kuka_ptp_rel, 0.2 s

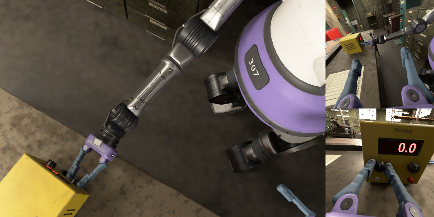R joints 46 -19 -29 32 -34 12 -125, 714 152 79, 77 64 0, 63 -75 -21, 24. L joints -28 20 61 135 118 -85 132, 278 358 224, 64 -75 -18, -76 -65 4, 100. Torso joints 212. Camera 514 283 967, -8 -28 -96, -96 26 1

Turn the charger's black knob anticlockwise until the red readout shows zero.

R: PTP_REL {A1 -0.24, A2 0.29, A3 -0.33, A4 0.55, A5 -0.08, A6 -0.05, A7 0.13}
R: GRIP(34.9)
L: PTP_REL {A1 -0.02, A2 -0.03, A3 0.04, A4 0.05, A5 0.03, A6 -0.01, A7 0.01}
